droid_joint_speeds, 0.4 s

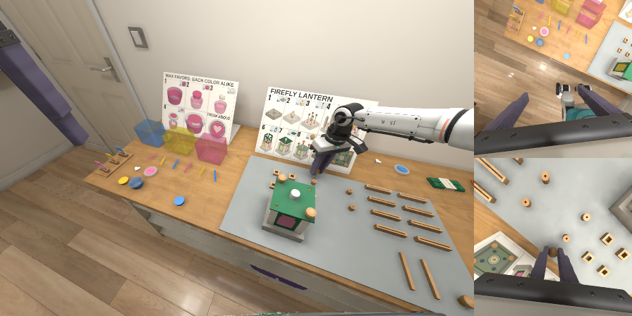R joints 94 43 -118 69 -77 68 12, 556 -348 39, 0 0 -100, -19 98 0, 24. L joints 155 57 -118 108 -49 108 -121, 331 290 403, 0 0 -100, 18 -98 0, 128. Torso joints 373. Base. Camera 151 -3 543, 70 -3 -72, -4 -100 0

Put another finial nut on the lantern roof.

[0.37, 0.23, 0.00, 0.71, -0.09, 0.20, -0.64, 0.89, -0.01, 0.00, 0.00, 0.00, 0.00, -0.01, 0.00, 0.00, 0.002, 0.000, 0.000, 0.000]
